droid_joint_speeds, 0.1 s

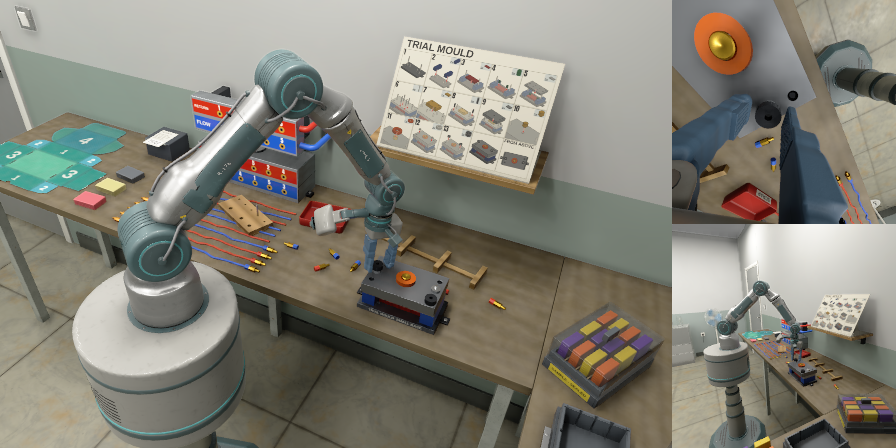R joints 22 41 105 1 38 -81, 513 -196 120, -7 4 -100, -85 53 8, 41. Torso joints 307. Camera -377 -811 1059, 62 51 -60, 65 -76 2

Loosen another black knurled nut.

[0.03, 0.01, -0.01, 0.36, -0.06, 1.89, 0.55, 0.000]
